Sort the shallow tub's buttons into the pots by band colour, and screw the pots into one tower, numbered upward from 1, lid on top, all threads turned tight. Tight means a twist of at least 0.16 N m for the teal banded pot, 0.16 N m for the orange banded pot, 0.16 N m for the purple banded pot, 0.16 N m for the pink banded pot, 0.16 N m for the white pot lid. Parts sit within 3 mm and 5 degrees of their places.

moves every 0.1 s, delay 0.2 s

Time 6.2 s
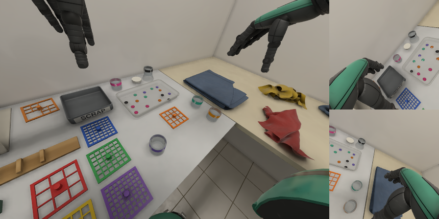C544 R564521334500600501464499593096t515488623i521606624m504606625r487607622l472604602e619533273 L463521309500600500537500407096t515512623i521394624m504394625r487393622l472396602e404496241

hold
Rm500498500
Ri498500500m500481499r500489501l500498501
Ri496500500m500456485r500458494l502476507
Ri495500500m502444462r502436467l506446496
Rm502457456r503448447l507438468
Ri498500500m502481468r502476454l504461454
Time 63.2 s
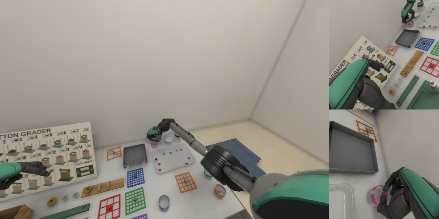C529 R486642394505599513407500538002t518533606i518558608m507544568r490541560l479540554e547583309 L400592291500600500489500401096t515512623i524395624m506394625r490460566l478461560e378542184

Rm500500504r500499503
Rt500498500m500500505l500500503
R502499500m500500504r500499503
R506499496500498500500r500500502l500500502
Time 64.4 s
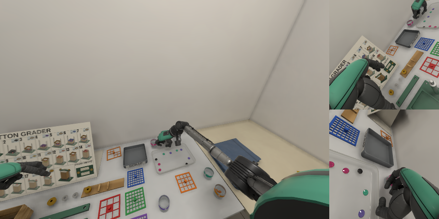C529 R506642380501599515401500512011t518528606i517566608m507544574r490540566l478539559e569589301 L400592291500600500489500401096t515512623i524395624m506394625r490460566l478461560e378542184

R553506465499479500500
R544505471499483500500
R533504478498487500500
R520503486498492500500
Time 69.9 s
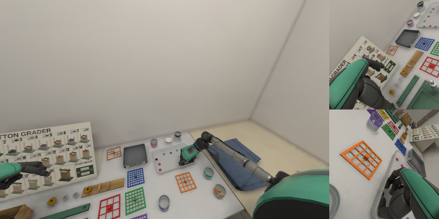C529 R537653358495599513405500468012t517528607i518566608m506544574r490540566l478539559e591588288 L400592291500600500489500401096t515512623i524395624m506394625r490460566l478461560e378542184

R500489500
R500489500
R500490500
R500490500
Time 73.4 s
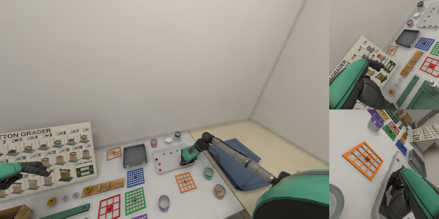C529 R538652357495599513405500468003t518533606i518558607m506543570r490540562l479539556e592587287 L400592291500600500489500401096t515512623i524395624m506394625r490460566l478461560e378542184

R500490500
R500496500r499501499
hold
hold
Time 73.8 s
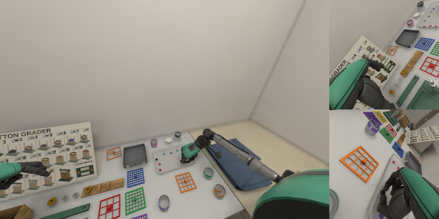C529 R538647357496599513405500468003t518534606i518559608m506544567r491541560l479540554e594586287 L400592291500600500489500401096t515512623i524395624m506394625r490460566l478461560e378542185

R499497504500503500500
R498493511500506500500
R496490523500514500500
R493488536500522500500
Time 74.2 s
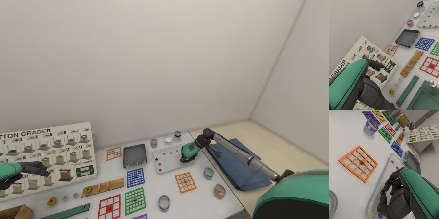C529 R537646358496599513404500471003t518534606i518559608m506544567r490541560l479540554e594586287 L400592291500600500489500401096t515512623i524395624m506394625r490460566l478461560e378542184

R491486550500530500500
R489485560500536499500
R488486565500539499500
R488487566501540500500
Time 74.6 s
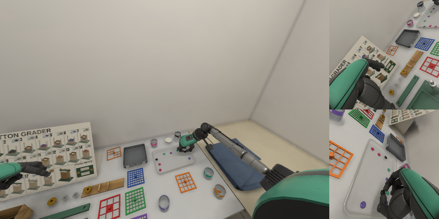C529 R535641374500599513400500504003t518534606i518559608m506544567r490541560l479540554e589586292 L400592291500600500489500401096t515512623i524395624m506394625r490460566l478461560e378542185

R489491561502537500500
R490493554502533499500
R493497541502525499500
R495498527502517499500
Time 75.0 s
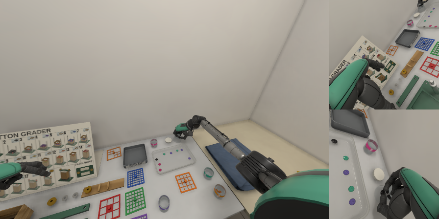C529 R531637399507599510416500554003t518534606i518559608m506544567r490541560l479540554e576584303 L400592291500600500489500401096t515512623i524395624m506394625r490460566l478461560e378542184

R498500513501508499500
hold
hold
R501500500
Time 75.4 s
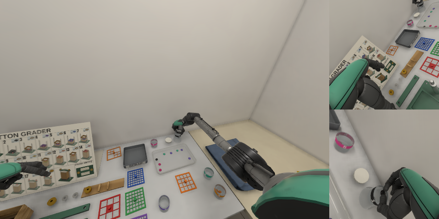C529 R530636409510599509429500570003t518534606i518559608m506544567r490541560l479540554e566580309 L400592291500600500489500401096t515512623i524395624m506394625r490460566l478461560e378542184

hold
hold
Rt500501500i500499500
R500500500t500499500i500501500
Rt500498500i500502500
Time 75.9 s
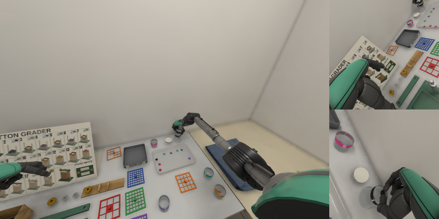C529 R530637409510599510429500570003t518534606i518559608m506544567r490541560l479540554e565580309 L400592291500600500489500401096t515512623i524395624m506394625r490460566l478461560e378542184

Rt500497500i500503500
Rt500495500i499506500m500500502r500500502l500500502
Rm500499505r500498503l500499504
Rr500498503
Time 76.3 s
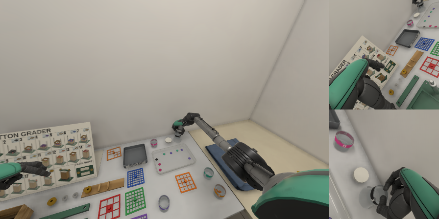C529 R530637409510599510429500570006t518532606i518561608m506544567r490541560l479540554e565580309 L400592291500600500489500401096t515512623i524395624m506394625r490460566l478461560e378542184

R499499499500501500500m500499505r500499503
R495499494500503500500m500500502l501500502
R490500487500505500500m500500502r500500502
R481502476500509500500r500500502
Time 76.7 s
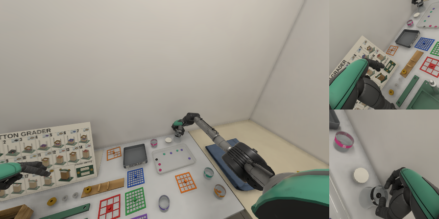C529 R529636409510599510429500571011t518528606i517565608m506543573r490540564l478539558e565580309 L400592291500600500489500401096t515512623i524395624m506394625r490460566l478461560e378542184

R473503466500513500500
R464506456500516501500
R459509451500518501500
R456512448500520500500
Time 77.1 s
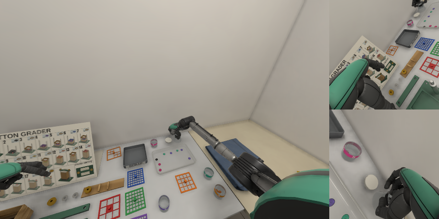C529 R521637398512599508440500580011t518528606i517566608m506543574r490540566l479539559e570586303 L400592291500600500489500401096t515512623i524395624m506394625r490460566l478461560e378542184

R457512449500520500500e485523480
R460512453500519500500e480520483
R464511458499517500500
R472508467499513500500
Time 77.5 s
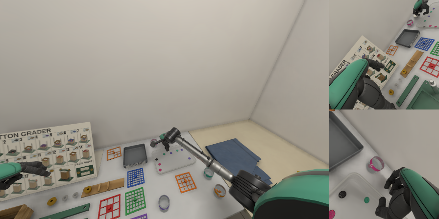C529 R504642378513599506464499593011t518528606i517566608m506543574r490540566l479539559e568596294 L400592291500600500489500401096t515512623i524395624m506394625r490460566l478461560e378542184

R481506477500509500500
R490503488500505500500
R496502495
hold
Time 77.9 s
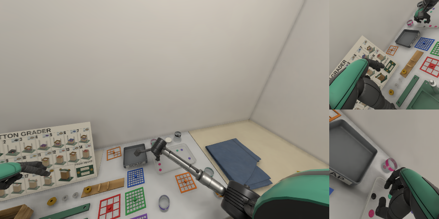C529 R493646366514599503480499598011t518528606i517566608m506543574r490540566l479539559e560602289 L400592291500600500489500401096t515512623i524395624m506394625r490460566l478461560e378542185

hold
hold
R502507500
R503514499
R502517498
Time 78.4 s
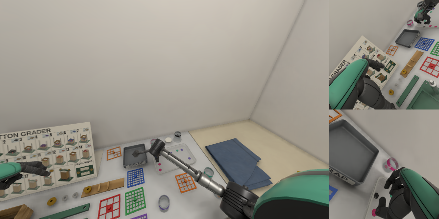C529 R492646365514599503481500598011t518528606i517566608m506543574r490540566l479539559e559602288 L400592291500600500489500401096t515512623i524395624m506394625r490460566l478461560e378542184

R500515499
R500513500
R500509500
R500505500
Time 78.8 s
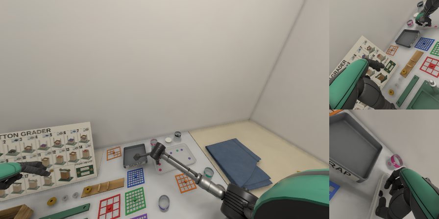C529 R493652365514599503481500598011t518528606i517566608m506543574r490540566l479539559e559603287 L400592291500600500489500401096t515512623i524395624m506394625r490460566l478461560e378542184

R500503500
hold
hold
hold
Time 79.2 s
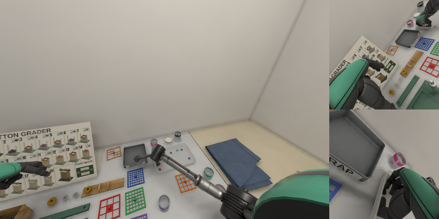C529 R493654365514599503481499598011t518528606i517565607m506543574r490540566l479539559e558603286 L400592291500600500489500401096t515512623i524395624m506394625r490460566l478461560e378542185

R500500501
R500497501
R499497502i500501501
R499499503
R499502502
R499504501t499502501i500497500
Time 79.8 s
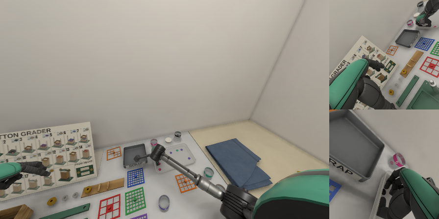C529 R493654365514599503481500598011t518528606i517566608m506543574r490540566l479539559e558603286 L400592291500600500489500401096t515512623i524395624m506394625r490460566l478461560e378542184

R500504500t500504501i501495500
Rt500504500i501495500
Rt500503500i500495500
Rt500502500i500496501
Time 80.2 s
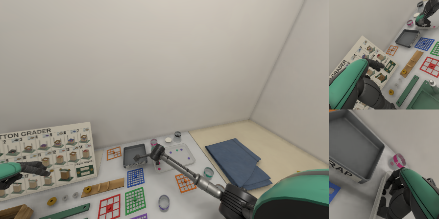C529 R492654366513599503481499598009t517530607i518564608m506543574r490540566l479539559e557603287 L400592291500600500489500401096t515512623i524395624m506394625r490460566l478461560e378542185

Rt500502500i500496501
Rt500498499i500499500
Rt500500499i500499499m500500498r500501498l500500498
Rm500500497r500500497
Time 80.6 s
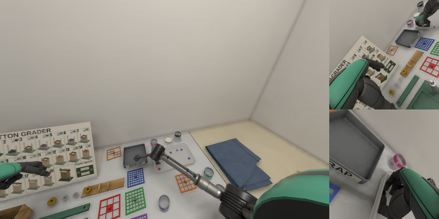C529 R492654366513599503481499598004t518533607i518560608m506543574r490540566l479539559e558603287 L400592291500600500489500401096t515512623i524395624m506394625r490460566l478461560e378542185

R501499499t500503500i500498500m500500497l500500497
R501496499m500500497r500500497
R500490499m500500497l501500498
R500486500t500502499i500498499r500501498l501501498
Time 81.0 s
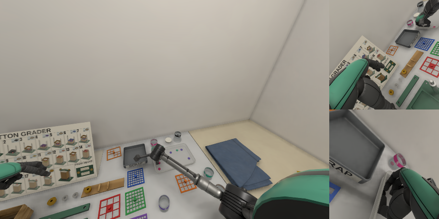C529 R493654366514599503481500598004t517532606i518559607m506543571r490540563l479539557e558603287 L400592291500600500489500401096t515512623i524395624m506394625r490460566l478461560e378542185

R500483500i500497499m500501498r500501498
R500485500
R500490500r500501499l500500499
Rt500502499
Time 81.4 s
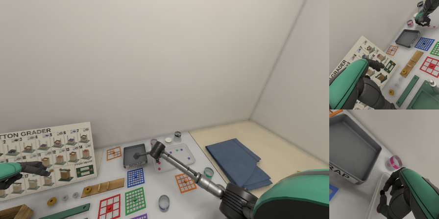C529 R493650366514599503481500598002t517534606i518558607m506543568r490541561l479540555e558603287 L400592291500600500489500401096t515512623i524395624m506394625r490460566l478461560e378542184

hold
hold
R502496503
R506493507
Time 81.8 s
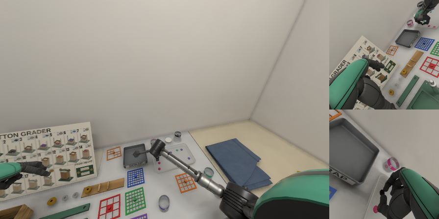C529 R493647366514599503481500598002t517534606i518558607m506544567r490541560l479540554e558603288 L400592291500600500489500401096t515512623i524395624m506394625r490460566l478461560e378542184

R515490517
R523488527
R532487538e512486517
R538487546
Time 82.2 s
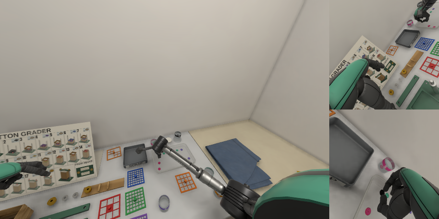C529 R497644370514599503481500598002t517534606i518558607m506544567r490541560l479540554e560602289 L400592291500600500489500401096t515512623i524395624m506394625r490460566l478461560e378542184

R543487551
R543488551
R542490550
R539493546
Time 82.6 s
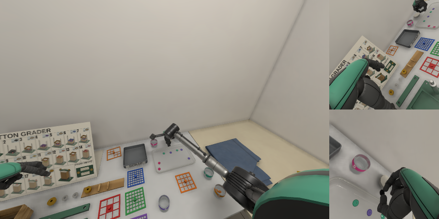C529 R513639389514599502481500598002t517534606i518558607m506544567r490541560l479540554e564595296 L400592291500600500489500401096t515512623i524395624m506394625r490460566l478461560e378542184

R532496538
R523499528
R514500516
R506500507
